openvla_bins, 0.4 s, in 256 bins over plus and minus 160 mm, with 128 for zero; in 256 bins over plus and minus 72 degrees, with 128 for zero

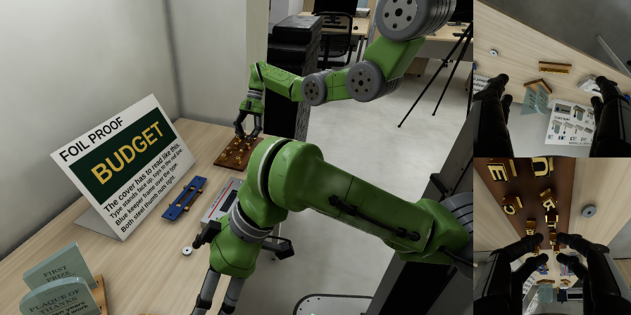R 37 -83 1130, -21 97 13, 90 24 -37, 18, tips 18 -20 145, 18 14 145, -18 14 145, -18 -14 145. L -52 205 467, -44 74 50, 4 58 -82, 126, tips 18 74 147, 18 -74 147, -18 -74 147, -18 74 147. Base. Camera 1478, -1 -82 -57

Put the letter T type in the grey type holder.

129 128 128 128 128 128 51 128 125 131 128 136 131 128 136 131 128 120 131 130 127 127 127 129 130 255 128 128 128 128 128 128 128 128 128 128 128 128 128 128 128
